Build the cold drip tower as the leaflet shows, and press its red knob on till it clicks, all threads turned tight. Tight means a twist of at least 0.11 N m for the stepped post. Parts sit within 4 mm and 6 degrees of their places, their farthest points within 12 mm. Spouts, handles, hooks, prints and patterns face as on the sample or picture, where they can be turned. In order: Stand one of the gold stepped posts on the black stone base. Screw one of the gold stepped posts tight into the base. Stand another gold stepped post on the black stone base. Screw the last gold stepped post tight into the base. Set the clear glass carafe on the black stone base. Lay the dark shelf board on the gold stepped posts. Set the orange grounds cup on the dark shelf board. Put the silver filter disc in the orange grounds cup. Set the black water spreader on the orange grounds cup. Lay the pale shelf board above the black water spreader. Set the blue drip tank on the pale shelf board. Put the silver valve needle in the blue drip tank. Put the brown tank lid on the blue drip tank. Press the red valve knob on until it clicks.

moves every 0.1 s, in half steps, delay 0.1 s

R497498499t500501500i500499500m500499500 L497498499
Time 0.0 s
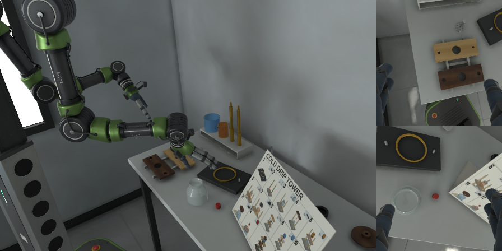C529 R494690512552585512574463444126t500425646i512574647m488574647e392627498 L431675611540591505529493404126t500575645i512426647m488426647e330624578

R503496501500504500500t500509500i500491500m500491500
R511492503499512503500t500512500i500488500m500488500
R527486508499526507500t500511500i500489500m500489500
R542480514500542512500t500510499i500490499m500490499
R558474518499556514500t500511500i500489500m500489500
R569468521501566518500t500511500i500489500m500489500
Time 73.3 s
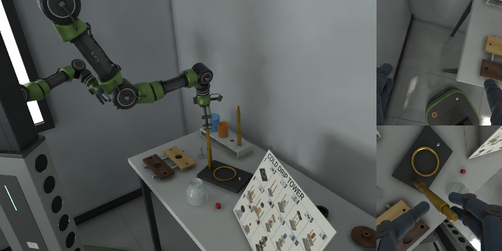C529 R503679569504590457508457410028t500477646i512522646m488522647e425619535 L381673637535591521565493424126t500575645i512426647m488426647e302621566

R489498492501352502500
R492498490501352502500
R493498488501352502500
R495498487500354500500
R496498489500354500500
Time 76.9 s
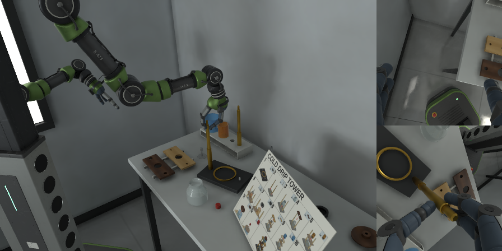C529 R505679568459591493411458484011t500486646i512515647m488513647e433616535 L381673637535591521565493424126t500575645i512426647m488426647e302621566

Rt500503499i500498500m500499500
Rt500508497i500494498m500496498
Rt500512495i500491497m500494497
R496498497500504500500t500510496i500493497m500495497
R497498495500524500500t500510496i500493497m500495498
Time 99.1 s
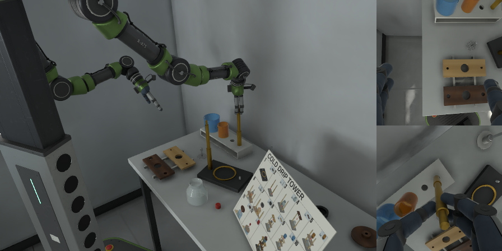C529 R543682606500600493505493400003t500489644i512511647m488507646e475602543 L441673625539591512543493410126t500575645i512426647m488426647e347621576

R495430498t500518491i500483492
R494428494t500520490i500481491m500487494
R494428476500496500500t500523488i500479490m500485493
R495432453500492500500t500524487i500478489m500484492
R491448418500486500500
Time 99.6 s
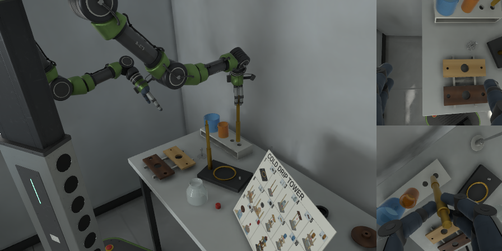C529 R542669604501600493506493400003t500490644i512511647m488507646e473605541 L441673625539591512543493410126t500575645i512426647m488426647e347621576

R488466390500480500500t500523487
R486488371498478501500
R485502365498476501500
R483512366498478501500
R481520366499478503500
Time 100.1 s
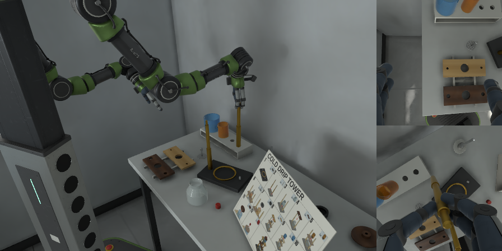C529 R540665581502600493520493402002t500490644i512511647m488507646e467613529 L441673624539591512543493410126t500575645i512426647m488426647e347621576

R479524367499478503500
R480526369498478501500
R480526376500478500500
R480524390500482500500
R485518415500486500500
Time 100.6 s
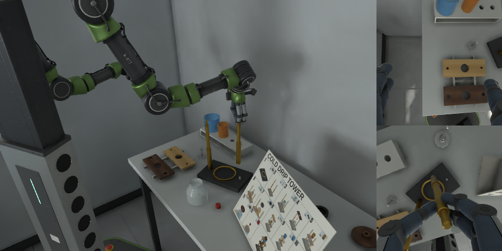C529 R537670555502600494534493406002t500490644i512511647m488507646e459618518 L441673625539591512543493410126t500575645i512426647m488426647e347621576

R488512441498490501500
R492504465t500522488i500477488
hold
hold
hold
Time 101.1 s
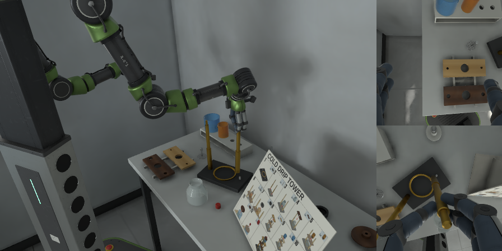C529 R535672545502600494540493408002t500490644i512511647m488507646e456619514 L441673625539591512543493410126t500575645i512426647m488426647e347621576

hold
R496504497498500496500
R496512497495500496500
R496520497494498494500
R496520497494498494500
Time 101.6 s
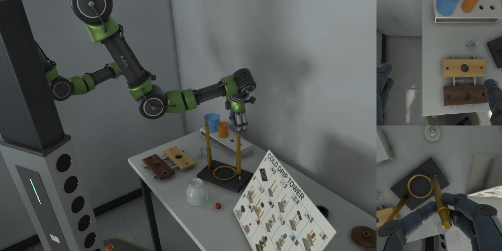C529 R535673545503600492540492409002t500490644i512511647m488507646e456620514 L441673624539591512543493410126t500575645i512426647m488426647e347621576

hold
R497504499498500496500
R497500499
hold
hold
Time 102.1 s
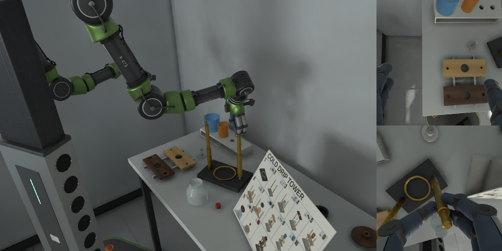C529 R535676545506599490540488409002t500490644i512511647m488507646e455620514 L441673625539591512543493410126t500575645i512426647m488426647e347621576

hold
hold
R497498499
R499500498
R499504498
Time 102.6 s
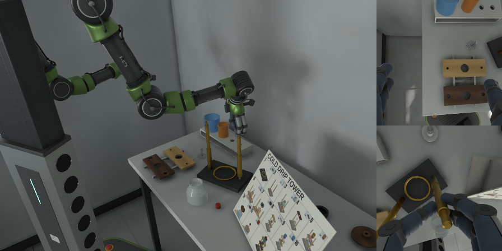C529 R535677545506599490540488409002t500490644i512511647m488507646e455620514 L441673625539591512543493410126t500575645i512426647m488426647e347621576

R499504498
R497506499i500476487m500485493
R497506499
hold
hold
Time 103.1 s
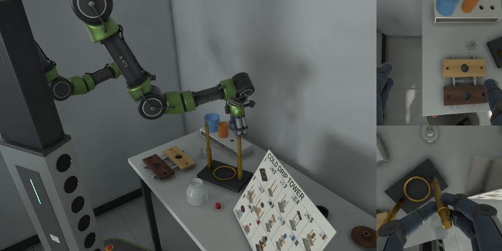C529 R535678545506599490540488409002t500490644i512511647m488507646e455620514 L441673625539591512543493410126t500575645i512426647m488426647e347621576

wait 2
R497500499
R496504500
R496508500499500498500
R496508500499504498500
R497506499499516498500
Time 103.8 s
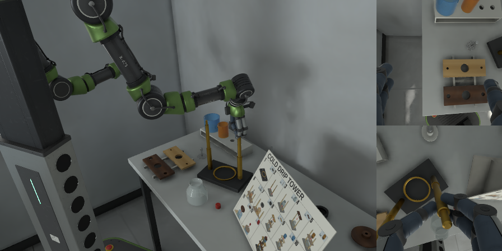C529 R535679545506599490540488409002t500490644i512511647m488507646e455620514 L441673625539591512543493410126t500575645i512426647m488426647e347621576

R497502499500532500500
R500500500500556500500
R502500499502576499500
R502500499502588499500
R502500499502594499500
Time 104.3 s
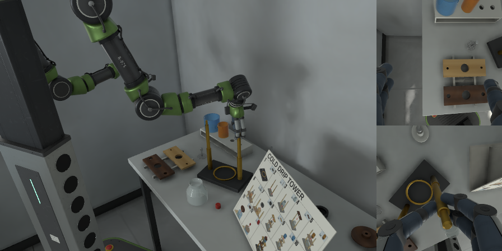C529 R535680545503599488515487402002t500490644i512510647m488507646e452621514 L441673625539591512543493410126t500575645i512426647m488426647e347621576

R502500499500596500500
R503500496499596498500
R503500496499596498500
R501500497501594497500
R500498496501580497500
